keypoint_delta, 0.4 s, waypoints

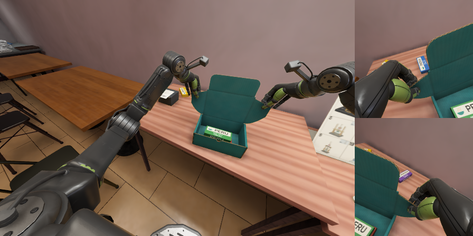R 375 284 428, -31 94 17, 36 -5 93, 1, tips 15 37 125, 21 54 125, 4 52 126, -12 52 122, -28 53 109. L 101 292 531, 33 94 -7, -34 5 -94, 0, tips 16 -39 124, 21 -53 125, 4 -52 125, -13 -50 122, -28 -50 110. Base. Camera 488, 0 64 77, 100 0 0

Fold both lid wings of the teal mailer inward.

R497500496499500503499502493t501512495i499492498m500496498r500496499l500495500 L499500494500499498496501500t501488496i500504498m500503498r501503499l500500500 B500500500
